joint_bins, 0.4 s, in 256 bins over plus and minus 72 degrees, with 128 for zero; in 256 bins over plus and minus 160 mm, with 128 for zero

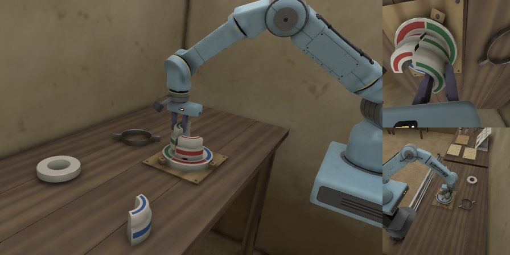R joints -34 53 -24 82 9 59 71, 623 209 868, -1 0 -100, 100 9 -1, 23. Torso joints 515. Base. Camera 143 1014 1238, 43 -82 -37, -86 -50 10

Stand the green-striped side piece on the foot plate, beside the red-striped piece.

128 129 129 129 130 125 129 0 128 128 128 128
